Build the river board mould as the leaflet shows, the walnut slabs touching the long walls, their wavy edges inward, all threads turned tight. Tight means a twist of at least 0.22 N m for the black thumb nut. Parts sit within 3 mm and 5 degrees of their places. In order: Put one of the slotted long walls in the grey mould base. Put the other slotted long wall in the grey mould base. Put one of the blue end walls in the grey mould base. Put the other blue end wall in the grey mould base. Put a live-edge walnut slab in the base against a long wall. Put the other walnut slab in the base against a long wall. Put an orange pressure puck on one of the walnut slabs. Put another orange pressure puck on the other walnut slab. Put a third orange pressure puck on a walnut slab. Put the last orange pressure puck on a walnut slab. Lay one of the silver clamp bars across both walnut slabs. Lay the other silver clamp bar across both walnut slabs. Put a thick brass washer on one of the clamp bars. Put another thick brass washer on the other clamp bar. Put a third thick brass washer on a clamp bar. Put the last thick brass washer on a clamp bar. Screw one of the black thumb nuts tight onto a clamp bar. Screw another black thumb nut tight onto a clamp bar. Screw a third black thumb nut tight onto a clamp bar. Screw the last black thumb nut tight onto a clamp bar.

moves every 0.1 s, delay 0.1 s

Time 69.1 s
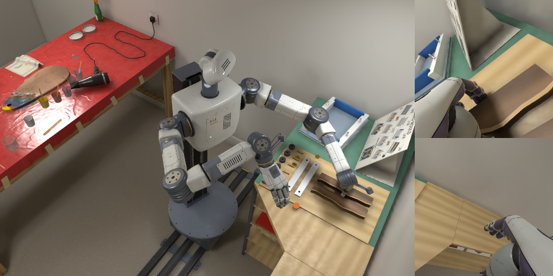C548 R562784446500600500561500420096t515488623i521606624m504606625r487607622l472604602e473762436 L665857498500600500442500419064t515493624i524414626m506414625r490460566l479461559e626796555

Lt500495500i500504500m500505501
hold
Li500504500m500505500
Lt500496500i500505500m500506500
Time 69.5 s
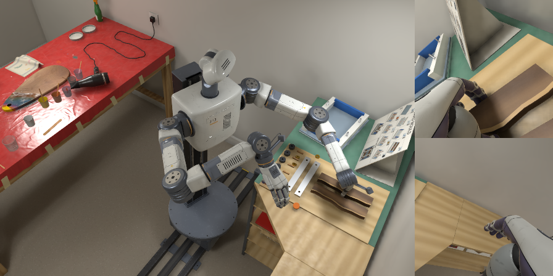C548 R562784446500600500561500420096t515488623i521606624m504606625r487607622l472604602e473762436 L665857498500600500442500419057t515490625i524417626m506418626r490460566l479461559e626796555

Lt500496500m500506500
Li500505500m500501500
Lt499500500i500501500m500501500
Lt500492499i500503499m500505498r500500499
Lt501484498i499507499m500509498r500500497l500500497
Lt502479497i499510499m500511497
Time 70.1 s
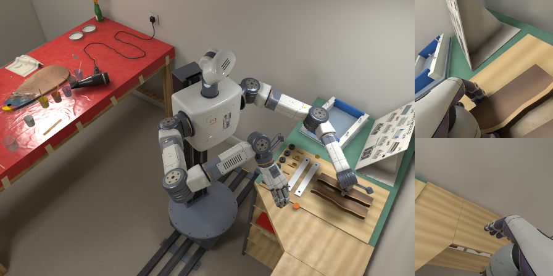C548 R562784446500600500561500420096t515488623i521606624m504606625r487607622l472604602e473762437 L665857498500600500442500419051t515487625i524421626m506421626r490460566l479461559e626796555

L500498500i499510499r500500497
L500489501t502479496i499511498m499512497r500500497l501499498
L501477503500501500500l501499498e505486506
L502461511500505500500r500500497l501499498e511478517
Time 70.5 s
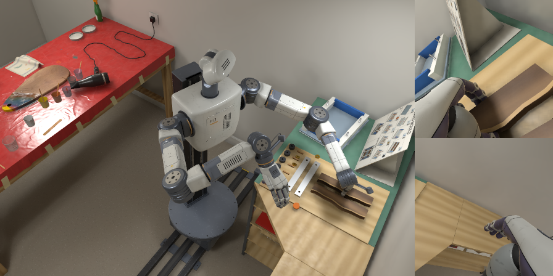C548 R562784446500600500561500420096t515488623i521606624m504606625r487607622l472604602e473762436 L665856498500600500442500419049t516486624i524422625m506423625r490460562l479460556e626795555

L503450522500510500500l500500498e515474533
L506454540500518500500r500499497l500500498
L509465555500525500500
L511482565500529501500t500478497r500499498l500499498
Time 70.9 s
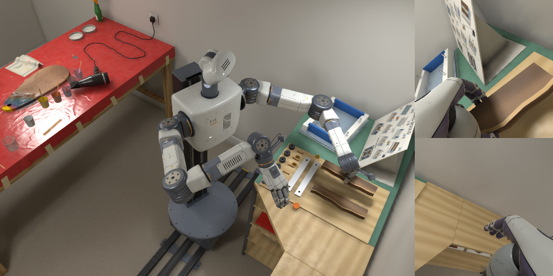C548 R562784445500600500561500420096t515488623i521606624m504606625r487607622l472604602e473762436 L666839506501600500431500428048t516486624i523423625m506423625r490460559l479459553e632786569

L512492567500531501500
L511496568500532500500
L511497569500533500500r500499499
L511497569500532500500
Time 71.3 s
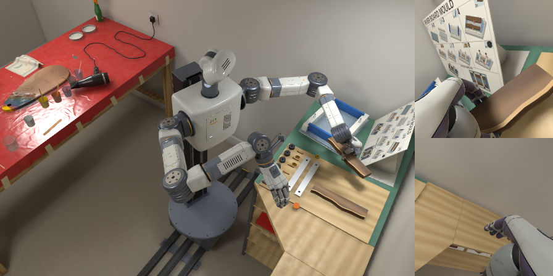C548 R562784446500600500561500420096t515488623i521606624m504606625r487607622l472604602e473762436 L671834534500600500407500464048t515486625i523423625m506423625r490459557l478459551e631782607

L511497569500532500500
L511497569500532500500t501478496r499499499
L512497570500532500500e449493563
L511497567500531500500e453498548
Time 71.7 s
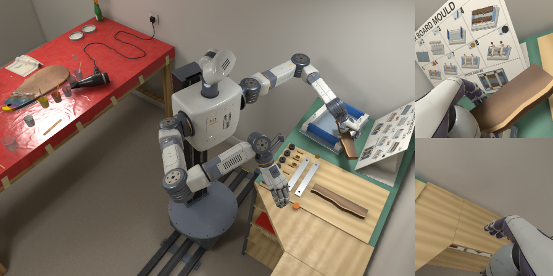C548 R562784446500600500561500420096t515488623i521606624m504606625r487607622l472604602e473762436 L675833562500600500401500510048t515486625i523423625m506423625r490458556l478459551e615779641

Re500500500 L511498564500530500500e459493536
L511502561500529500500
L511506556500526500500
L509512544499521499500
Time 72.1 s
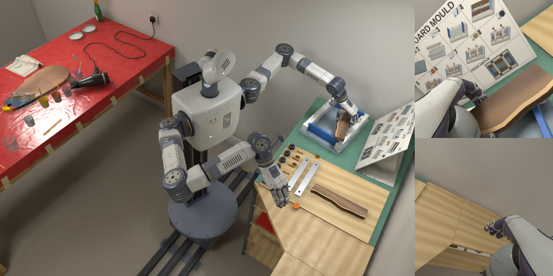C548 R562784446500600500561500420096t515488623i521606624m504606625r487607622l472604602e473762436 L679833589500600500414499551048t515486624i523423625m506423625r490458556l478458551e598776656

L505517528500514499500
L502514513500507500500
L500507504
hold
